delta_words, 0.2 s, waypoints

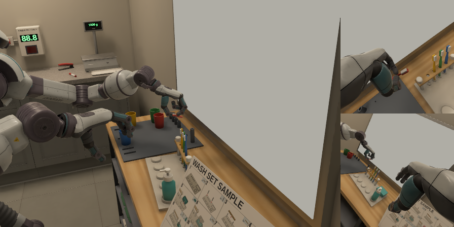R -191 415 845, 34 89 31, 67 -46 58, 85, tips 21 5 153, 33 111 155, 9 111 154. L 0 574 1440, 15 97 -17, -99 15 -2, 0, tips 24 -45 133, 28 -68 135, 9 -56 79. Base. Camera 762, -2 36 93, 100 5 0

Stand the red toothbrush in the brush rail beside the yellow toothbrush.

R right 0 close 1t500500500i500500500m500501500 L left 1 up 20 near 19 tipnear 5 ccw 7 tipleft 2t501492496i501508495m500500500 B500500500
